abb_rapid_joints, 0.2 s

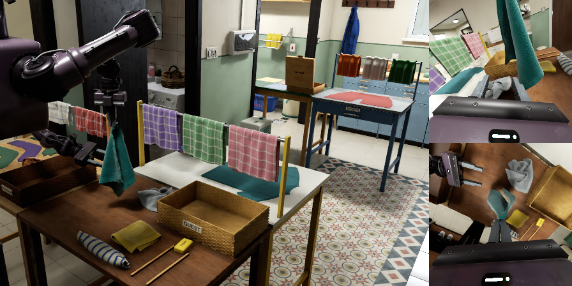R joints 118 21 -112 112 -70 20 144, 412 -47 397, 0 0 -100, 58 -82 0, 2. L joints 39 50 -94 79 17 43 27, 465 89 190, 30 -95 -12, -89 -22 -40, 51. Torso joints 933. Base. Camera -465 -1200 839, 75 57 -34, 61 -79 3
T_ROB_R: MoveAbsJ [118.3,21.3,-111.8,112.4,-69.6,19.9,144.3], vmax, fine, tool0;
T_ROB_R: g_MoveTo 2.1;
T_ROB_L: MoveAbsJ [39.0,49.9,-94.3,79.1,17.2,43.4,26.8], vmax, fine, tool0;
T_ROB_L: g_MoveTo 50.9;
Set_torso [933.2];
Set_base [0.0,0.0,0.0];

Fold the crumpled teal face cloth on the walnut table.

T_ROB_R: MoveAbsJ [118.3,21.3,-111.8,112.4,-69.6,19.9,144.4], vmax, fine, tool0;
T_ROB_R: g_MoveTo 0.0;
Set_base [-0.2,-0.1,0.0];
